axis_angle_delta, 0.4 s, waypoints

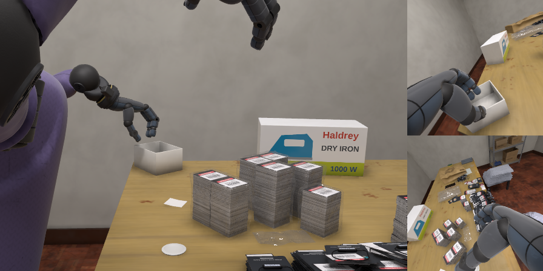R 347 -435 362, 56 52 -65, 32 -85 -41, 83, tips 17 -11 104, 26 92 107, 7 92 107. L 616 40 100, 13 -31 -94, -98 12 -17, 24, tips 17 -20 105, 26 -60 106, 7 -60 106. Camera -75 -767 326, 74 64 -21, 66 -75 1

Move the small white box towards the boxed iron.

right position: 0.0 0.1 0.0; rotation: -0.65 -0.74 -0.18 0.1
left position: 0.0 0.0 -3.5; gripper: 2.4; thumb: 0.0 -0.2 0.0; index: 0.0 0.2 0.0; middle: 0.0 0.2 0.0
